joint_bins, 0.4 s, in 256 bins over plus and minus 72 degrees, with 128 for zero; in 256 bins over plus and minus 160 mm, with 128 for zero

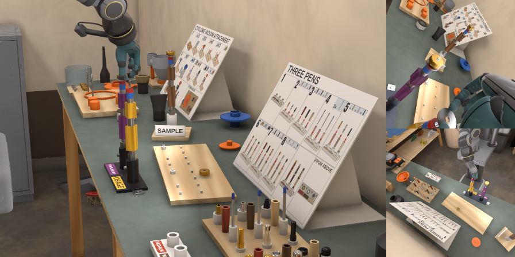R joints 35 14 55 112 18 30 -48, 460 187 1036, 0 0 -100, 63 78 0, 12, tips 14 22 91, 14 55 93, 6 38 53. Torso joints 577. Base. Camera 163 -1246 1339, 29 92 -28, 95 -30 -1

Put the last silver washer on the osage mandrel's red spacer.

127 129 128 128 127 127 128 0 128 128 128 128 128 128 128 128 128 128 128 128 128
